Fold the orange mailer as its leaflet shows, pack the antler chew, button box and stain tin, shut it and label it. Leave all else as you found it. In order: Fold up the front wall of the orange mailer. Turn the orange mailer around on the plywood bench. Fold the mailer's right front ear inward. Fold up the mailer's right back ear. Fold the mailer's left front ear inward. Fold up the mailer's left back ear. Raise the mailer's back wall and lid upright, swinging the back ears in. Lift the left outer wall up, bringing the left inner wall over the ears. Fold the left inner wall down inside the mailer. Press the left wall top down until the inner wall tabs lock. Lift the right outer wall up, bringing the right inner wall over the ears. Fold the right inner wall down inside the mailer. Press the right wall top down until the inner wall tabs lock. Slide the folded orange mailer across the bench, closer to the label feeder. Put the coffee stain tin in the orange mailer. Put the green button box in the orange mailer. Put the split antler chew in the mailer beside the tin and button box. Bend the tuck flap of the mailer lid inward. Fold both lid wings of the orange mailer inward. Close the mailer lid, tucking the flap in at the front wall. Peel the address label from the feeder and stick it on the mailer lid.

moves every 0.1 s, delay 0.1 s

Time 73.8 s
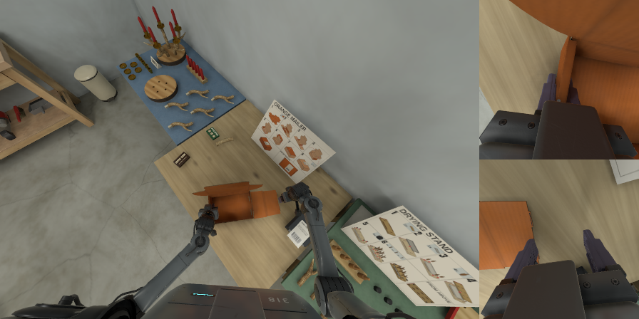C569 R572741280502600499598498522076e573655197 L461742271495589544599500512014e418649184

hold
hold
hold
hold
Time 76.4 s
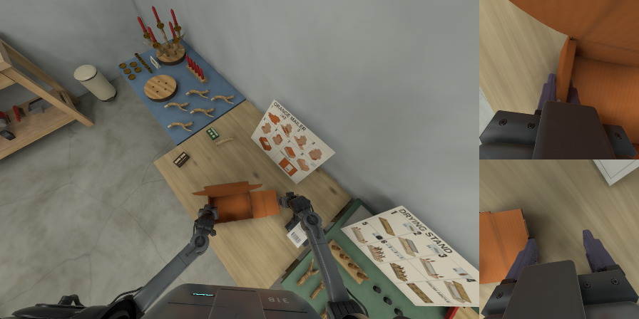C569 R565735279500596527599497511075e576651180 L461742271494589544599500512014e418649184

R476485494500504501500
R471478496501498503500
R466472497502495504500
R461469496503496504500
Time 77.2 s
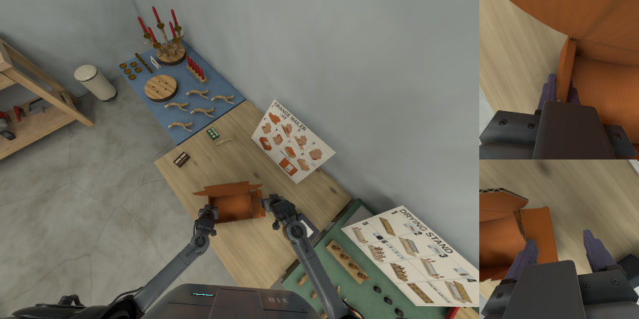C569 R533715275490594533599506513076e576650176 L461742271494589545599500512014e418649184

R452513493499499506500
R461523494499499507500
R473526496499498506500
R487518497499499504500
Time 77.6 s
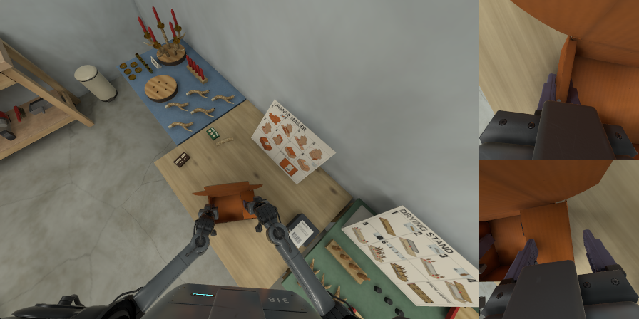C569 R515723273481593532598515515076e569652179 L461742271495589545599500512014e418649184

hold
hold
hold
R501501499500499500469
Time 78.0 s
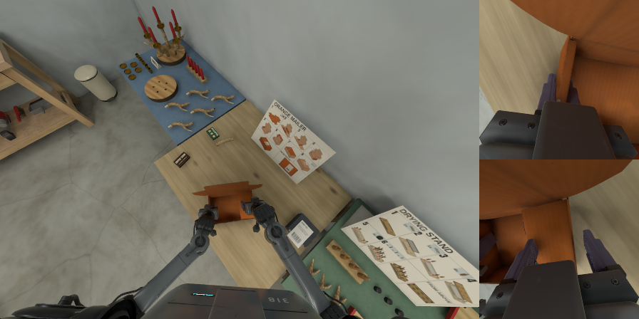C569 R514725273479593532598517515076e567652178 L461742271495589545599500512014e418649184

hold
hold
hold
hold
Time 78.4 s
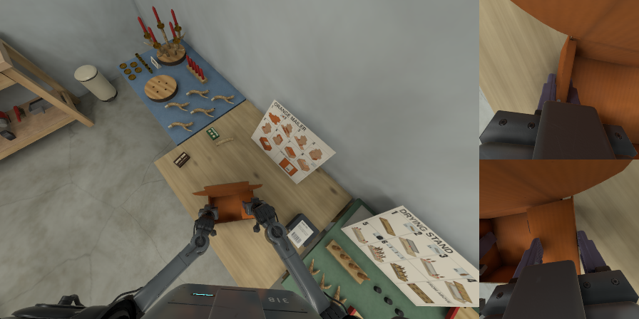C569 R515725273479593531597517516047e567652178 L461742271495589545599500512014e418649184

hold
R500501500500501499500
R497507503503502495500
R495513506507503492500
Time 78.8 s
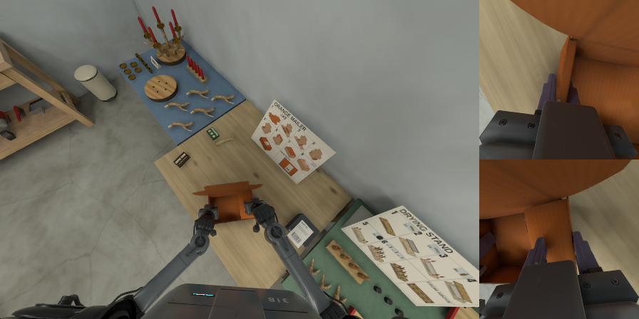C569 R514726274482593533598513514046e569653180 L461742271495589545599500512014e418649184

R497516507509503491500
R500517506509502492478
R502516506507502495500
R503516504504501497500
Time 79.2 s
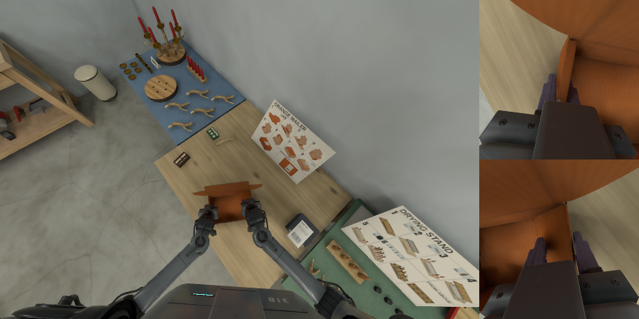C569 R513733277494589545599501511046e571654188 L461742271495589545599500512014e418649184

R504515502502500499500
R506514501
R506511501
R503511500
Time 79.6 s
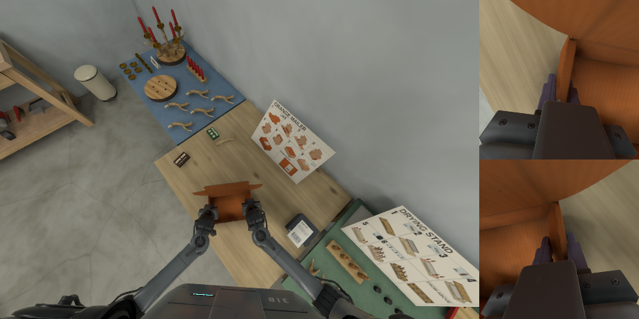C569 R515738277494588547599500512025e570654189 L461742271494589545599500512014e418649184

R504510500
R504507499
R504504500
hold
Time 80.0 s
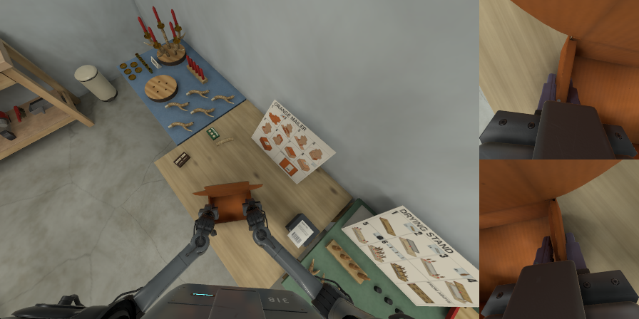C569 R515740277494588546599501512024e570654189 L461742271495589545599500512014e418649184

R504503500500500499476
hold
hold
hold
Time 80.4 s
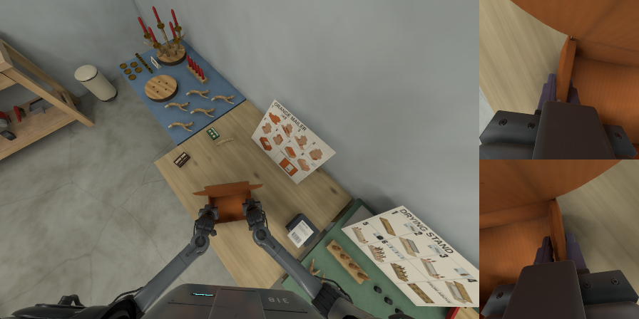C569 R516741278495589546599500511021e570654189 L461742271495589545599500512014e418649184

hold
R500502499
hold
R500502499
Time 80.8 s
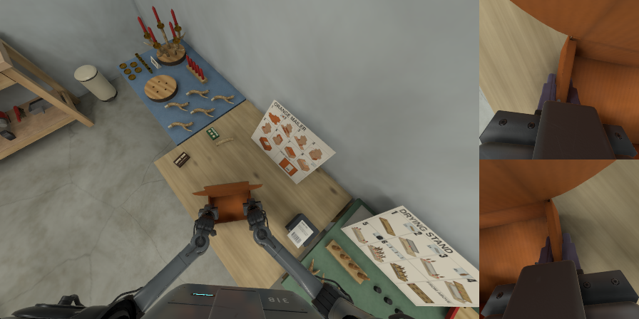C569 R516741278495589546599500511014e570654189 L461742271494589545599500512014e418649184

hold
hold
hold
hold
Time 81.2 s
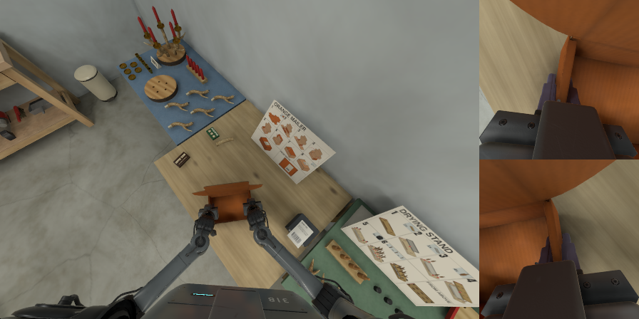C569 R517741278495589546599500512013e570654189 L461742271494589545599500512014e418649184

hold
hold
hold
R499506499500500500506
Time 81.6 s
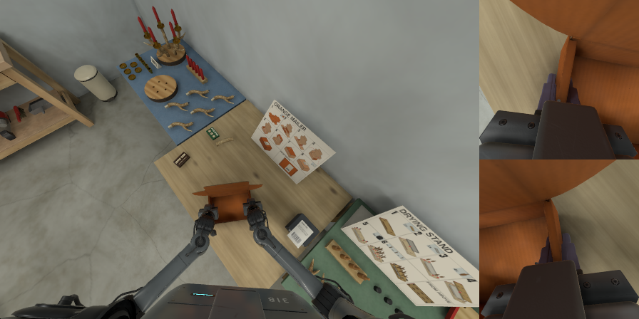C569 R517741278495589546599500512013e570654189 L461742271494589545599500512014e418649184

R499510499
R500515499
R500519499
R500519499
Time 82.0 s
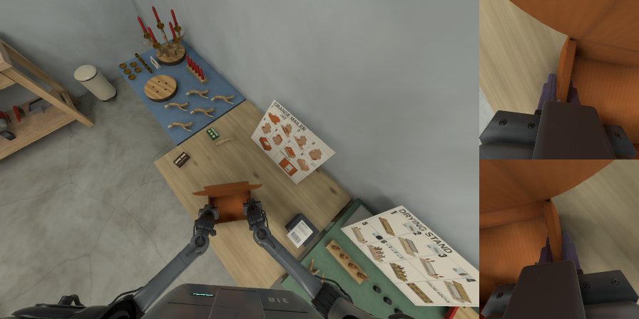C569 R516742278495589546599500511014e569654189 L461742271494589545599500512014e418649184

R500516499501500500506
hold
R500513500502500500516 L500505500502500500516
R500509500
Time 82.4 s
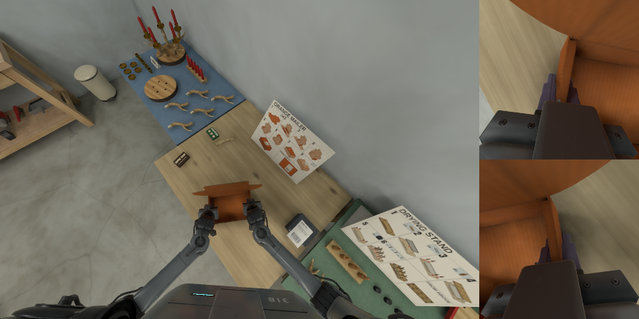C569 R516742277495590544599500511028e569654190 L461742271494589545599500512014e418649184

R500505500
R500504501
hold
hold
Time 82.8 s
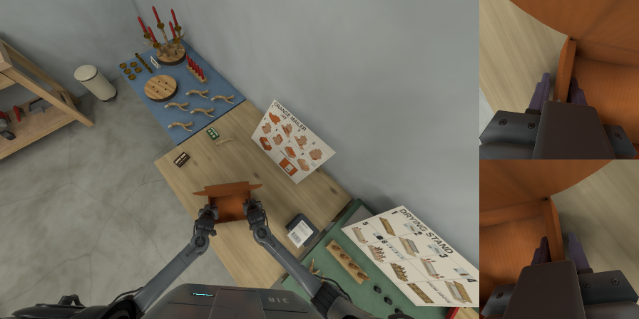C569 R516742277495590544599500512030e569654190 L461742271495589545599500512030e418649184

hold
hold
R501488491 L500502500502500501482
R502471481 L499500500
R503461477 L500500500502500500500
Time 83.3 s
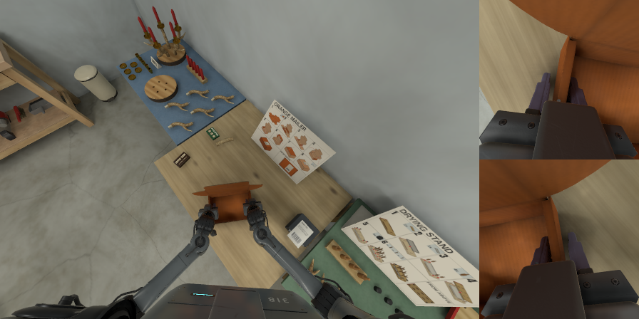C569 R517738275495589545599500511030e572653185 L461742271494589545599500512030e418649184

R504459480 L500501500
R508460483501501500500
R515463486502502500500
R528471497503505500500
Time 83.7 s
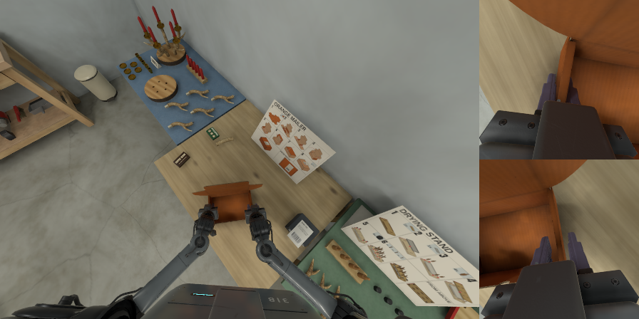C569 R520720266495588547599500510030e581650178 L461742271495589546599500512014e417649184

R538480506503507500500
R543484512503507500500
R544485512503507500500e527487494
R544486512504508500500e526486494
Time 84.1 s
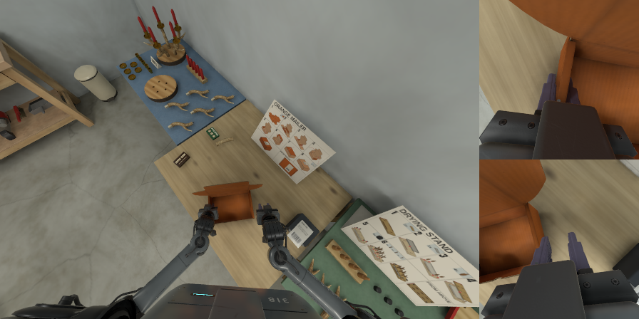C569 R537711269500586551600499501030e592645175 L461742271495589546599500512014e417649184

R540487511504507500500
R524492507502504500500
R508497502
hold
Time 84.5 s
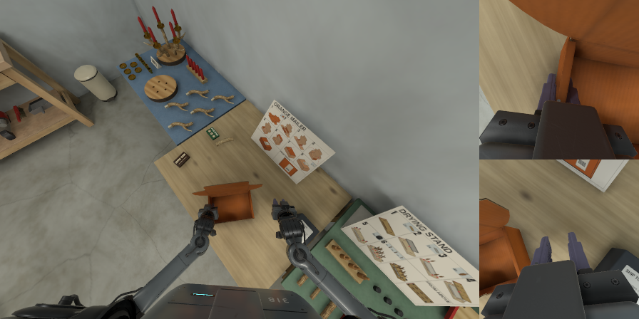C569 R550707272504584554600500493030e598641173 L461742271495589546599500512014e418649184

hold
R500501500 L508501506501503500500
L516501514501506500500
L523500520501508500500
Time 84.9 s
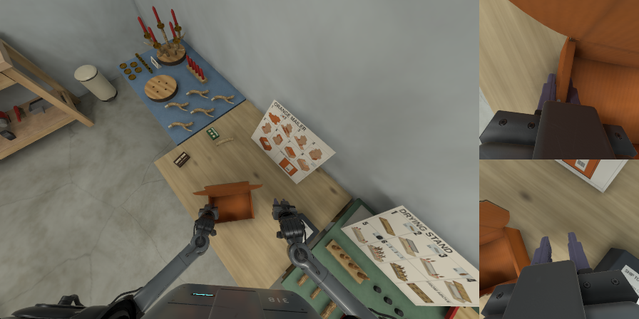C569 R550707272504584554600500493030e598641173 L463742272496589546600500509014e419650187

L528501523501509500500
L530501524501509500500
L532501525501510500500
L535501527501511500500
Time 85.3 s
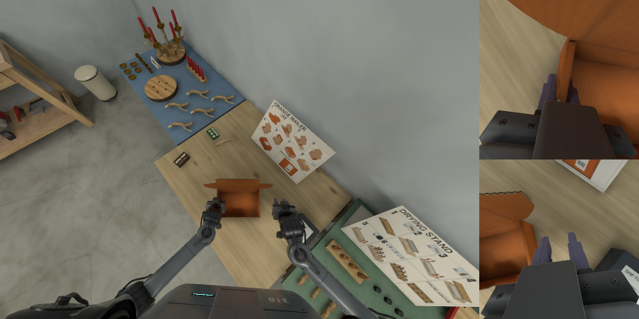C569 R550707272504584554600500493030e598642173 L475742282502589546600500495014e425654196

L536501528500512500500
L538501528500512499500
L538501528501512499500
L539501528501512500500
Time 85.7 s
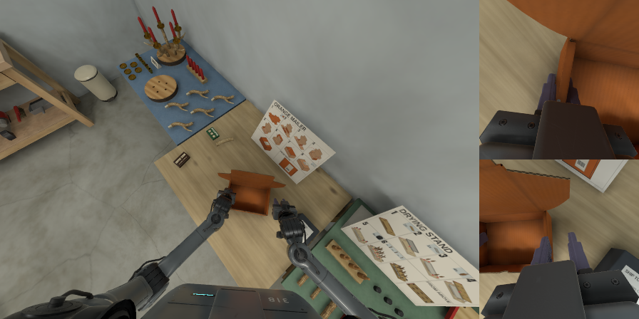C569 R550707272504584554600500493030e598642173 L491742295511589545597500477014e434656209

L538501527501511500500
L537501525501511500500
L536501524501511500500
L533501522501510499500
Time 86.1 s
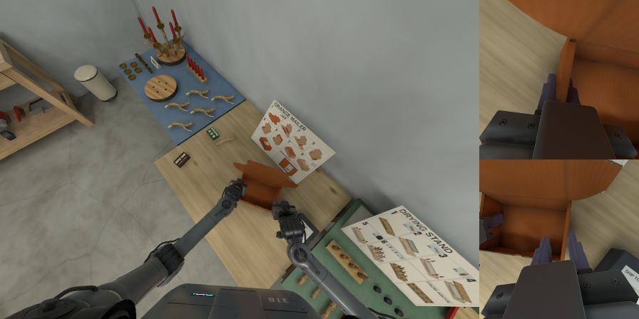C569 R550707272504584554600500493030e598642173 L507742306518589543592500460014e445654223

L531501519500509499500
L526501516500508500500
L521501514501506500512
L513501508
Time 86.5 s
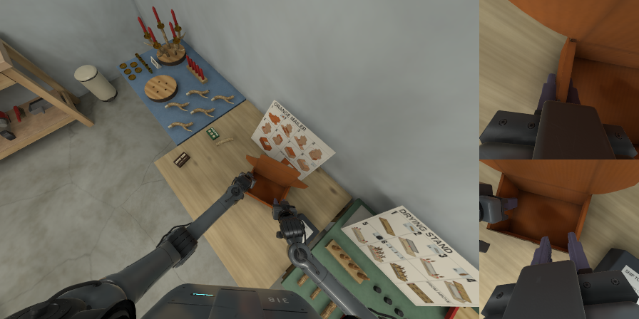C569 R550707272504584554600500493030e598642173 L520742314524589539586500448014e454650234

L505502503501501499500
L501502500
hold
hold
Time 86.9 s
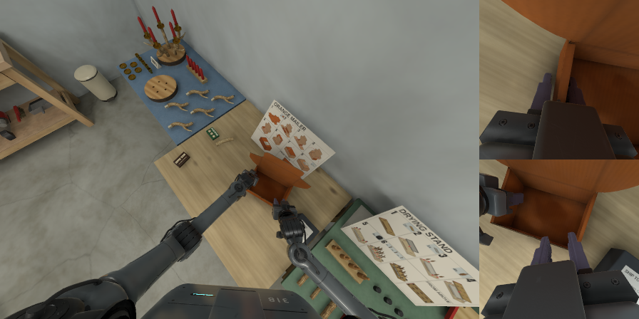C569 R550707272504584554600500493030e598642173 L523742316525589539585500447026e455650235

L494483491
L489464482
L486456478e465512470
L485456480501499500500
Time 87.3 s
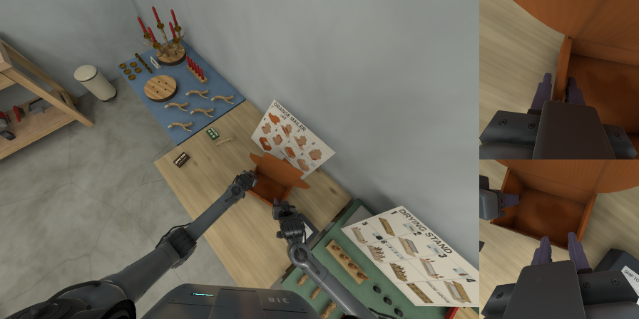C569 R550707272504584554600500493030e598642173 L519732311525589539585500447026e445654226

L478462480501496500500
L468471478501493500500
L460481477501491500500
L455488478501489500500
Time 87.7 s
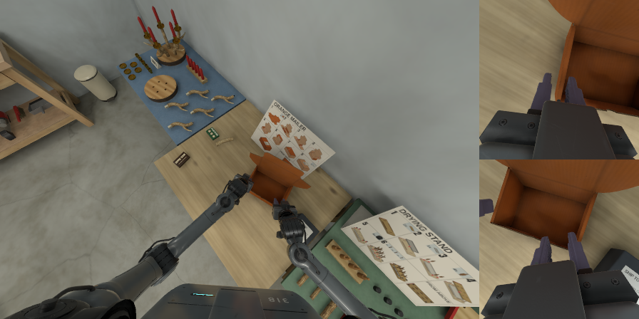C569 R550707272504584554600500493030e598641173 L508717302522588542588501453026e430655214

L454490479501488500500
L454491479502489499500
L454491479502489499500
L453491479502488500500
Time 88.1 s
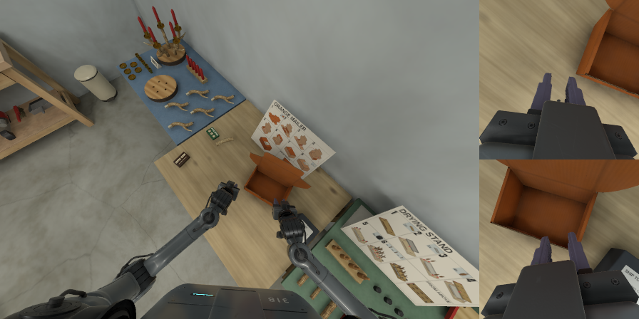C569 R550707272504584554600500493030e598642173 L488713292515587547595500468026e414652202

L454491479503488500500
L455492479503489499500
L455492479502489499500
L458492481502490500500
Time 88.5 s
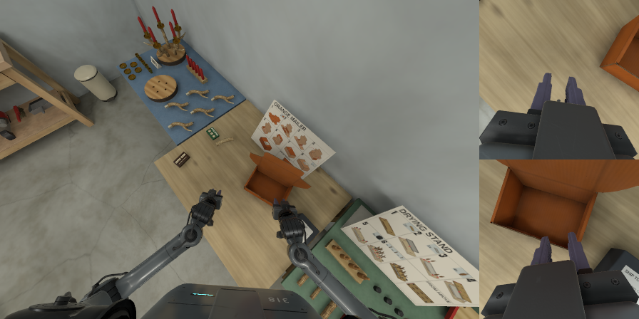C569 R550707272504584554600500493030e598642173 L467709283508585552599500485026e399644192

L474495489502494500500
hold
hold
hold
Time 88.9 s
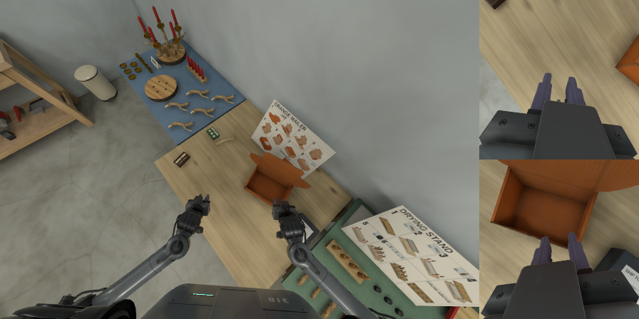C569 R550707272504584554600500493030e598642173 L458707279504584554600500493026e395641188

hold
L499500499
B502498496
L500500500 B506493484
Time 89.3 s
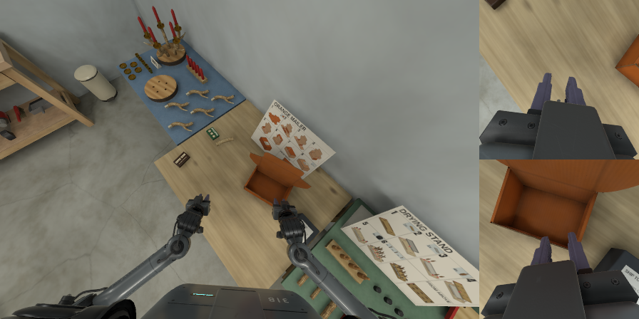C569 R550707272504584554600500493030e598642173 L458707279504584554600500493026e395641189

B512486467
B517479452
B521474441
B523471436
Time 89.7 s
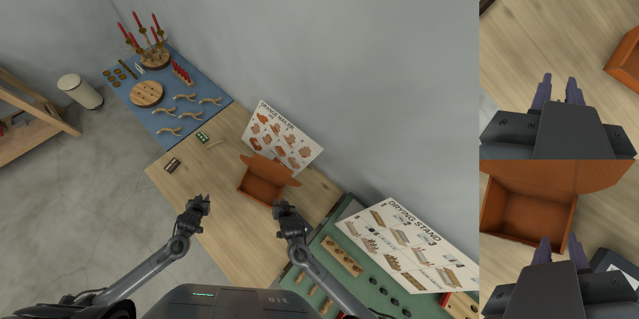C569 R550707272504584554600500493030e599642172 L458707279504584554600500493026e396641192

B523471436
B521474441
B517479451
B512485466
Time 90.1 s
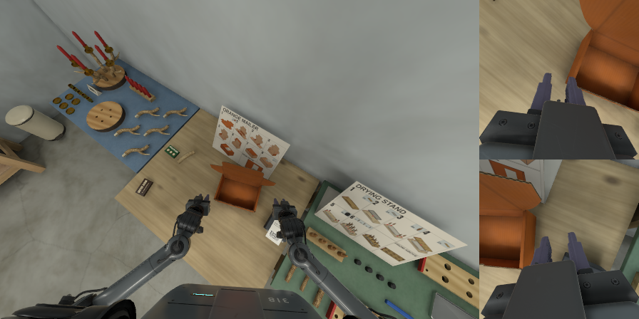C569 R550707273504584554600500493030e598642172 L458707279504584554600500493026e396641191

B506492483
hold
hold
hold
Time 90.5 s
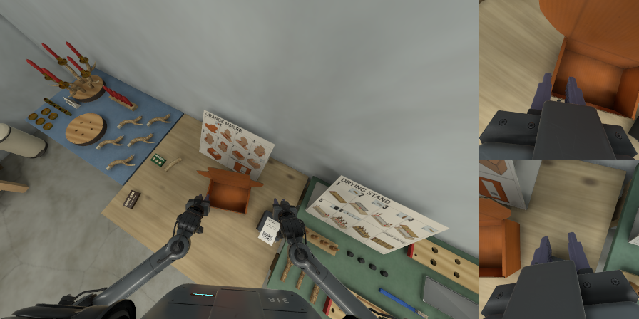C569 R550707272504584554600500493030e598642173 L458707279504584554600500493026e395641188

hold
hold
hold
R500501500 L500501500
R500506500e500506500 L500506500e500506500
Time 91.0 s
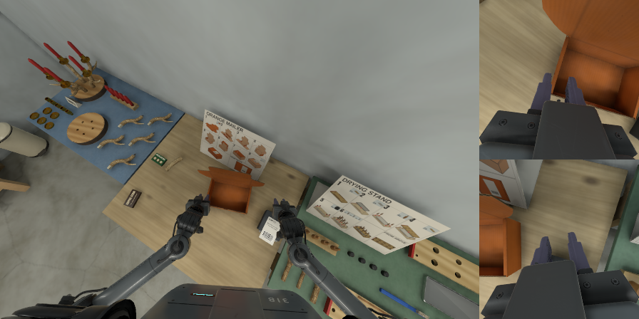C569 R550707272504584554600500493030e598642173 L458707279504584554600500493026e395641188

R500514500e500515500 L500514500e500515500
R500520500e500520500 L500520500e500520500
R500521500e500520500 L500521500e500521500
R500519500e500520500 L500519500e500520500
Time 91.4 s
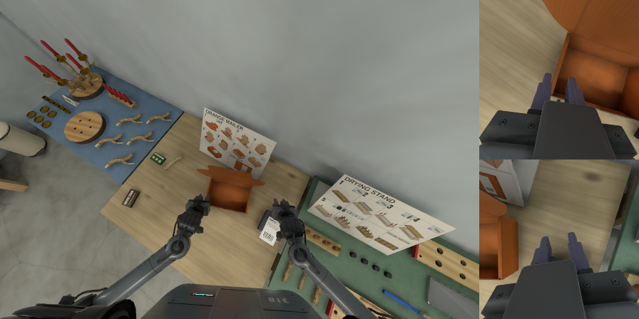C569 R550708272504584554600500493030e598643173 L458707279504584554600500493026e395642188

R500513500e500515500 L500513500e499515500
hold
R500500500
hold
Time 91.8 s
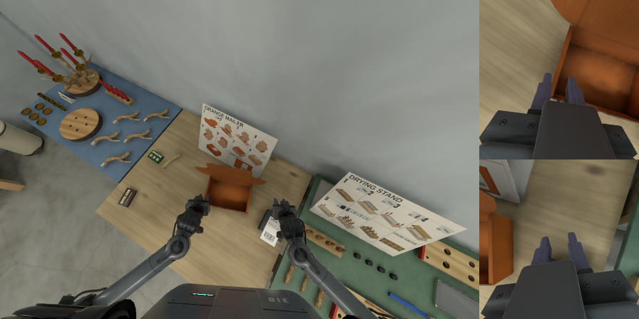C569 R550707272504584554600500493030e598641173 L458706279504584554600500493026e395641188

hold
hold
L478502500498501501540
L457504500495503501540
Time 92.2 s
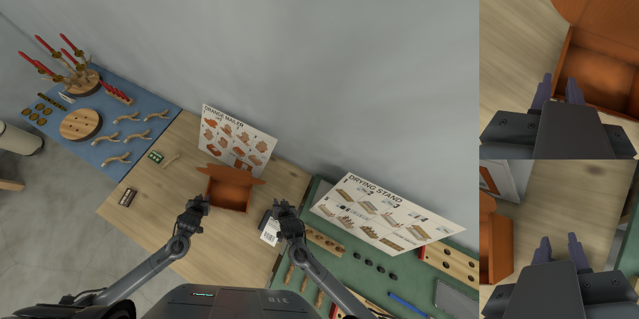C569 R550707272505584554600499493030e598642173 L454707279504584553600500492026e392639188

L446505500494504502540
L448505499494503502540
L451505499494503501540
L450505499494503501533
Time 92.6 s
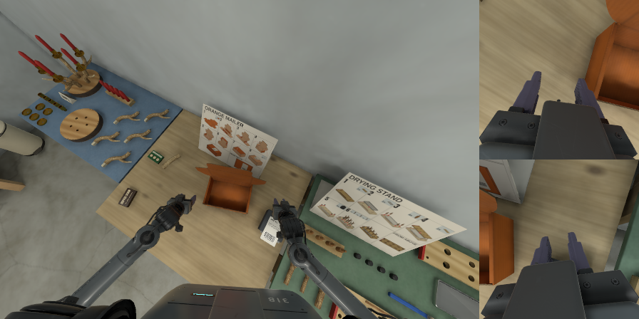C569 R550707272504584554600500493030e598642173 L432709279504589546599502487071e380628185

L449505499494504501500
L450506499494504501500e478479511
L450506500494503502500
L449505500494503502500
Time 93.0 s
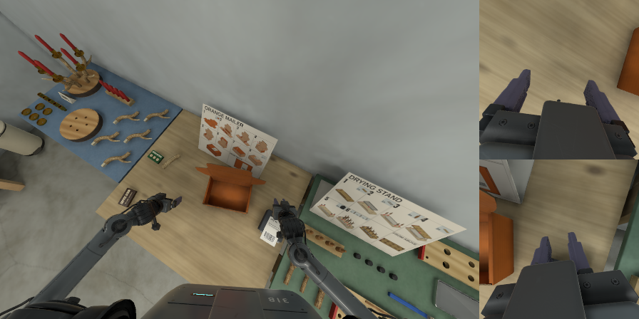C569 R550707272504584554600500493030e598642173 L409711279504593538598503482090e371619189

L450505500494503501500
L450505500494503501500
L450504500494504501500
L450504500494504501500
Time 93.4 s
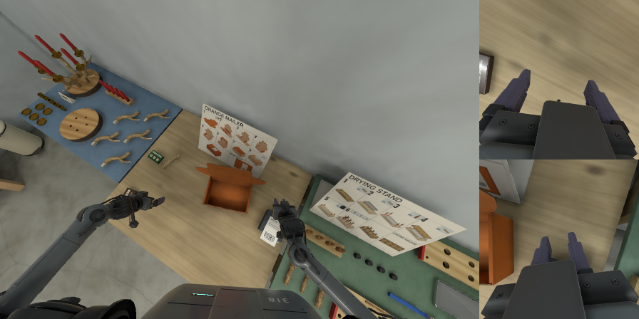C569 R550707272504584554600500493030e598642173 L386714279505596529597502476090e365612194

L449505500495503501500
L450505500495503501500
L450505499494503501500
L449504500494503501500
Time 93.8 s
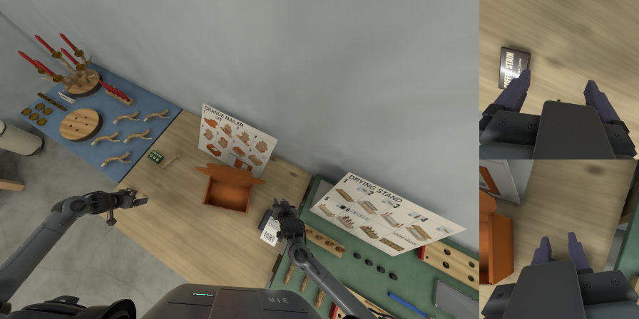C569 R550707272504584554600500493030e598642173 L364716279505598521596501471090e362608202

L449504500494504501500
L454504500495504501500
L472502500497502501500
L491501499
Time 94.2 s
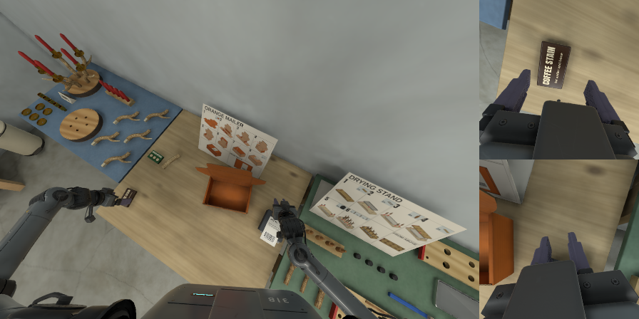C569 R550707272504584554600500493030e598642173 L345717280505599514594500467090e361608211

hold
hold
hold
hold
